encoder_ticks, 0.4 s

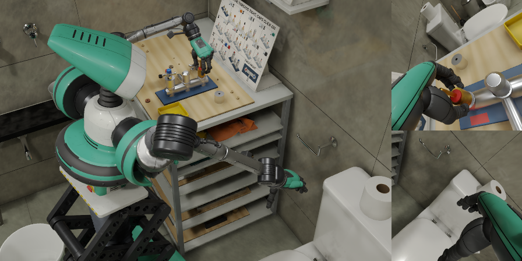R joints 25 146 -51 128 -7 13 129, 362 -468 933, 0 0 -100, 100 0 0, 96, tips 15 -12 123, 21 106 124, 4 106 125, -13 107 122, -28 104 102. L joints 98 39 -83 51 122 -86 -80, 617 236 933, 1 -1 -100, 2 100 -1, 28, tips 18 -23 125, 25 -66 126, 5 -67 126, -10 -43 56, -22 -42 51. Torso joints 201. Base. Camera -407 -1041 2045, 45 59 -67, 77 -63 -4
2331,3711,1468,3500,1968,2193,3512,96,15,-12,123,21,106,124,4,106,125,-13,107,122,-28,104,102,3165,2491,1103,2631,3436,1072,1142,28,18,-23,125,25,-66,126,5,-67,126,-10,-43,56,-22,-42,51,201,0,0,2048

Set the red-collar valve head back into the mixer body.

2331,3711,1468,3499,1968,2195,3512,96,15,-12,123,21,106,124,4,106,125,-13,107,122,-28,104,102,3194,2659,1041,2936,3304,1365,1646,32,17,-21,125,25,-68,126,5,-68,126,-11,-42,56,-22,-42,51,200,0,0,2048
